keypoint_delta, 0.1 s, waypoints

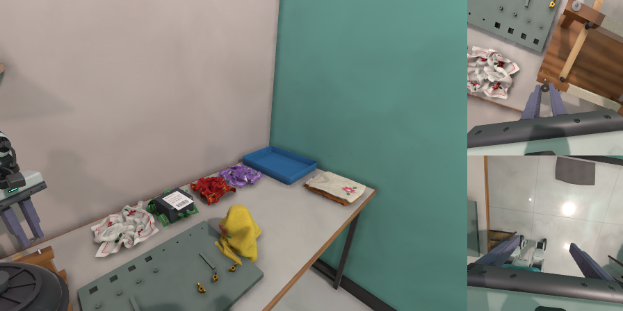R 356 194 27, 0 100 0, 66 0 -75, 128. L -532 427 428, -1 100 0, -31 -1 -95, 21. Base. Head 49 24. Camera 610, 0 41 91, 100 0 0

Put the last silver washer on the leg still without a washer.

R500500500 L508512498506500520494500480 B500500500
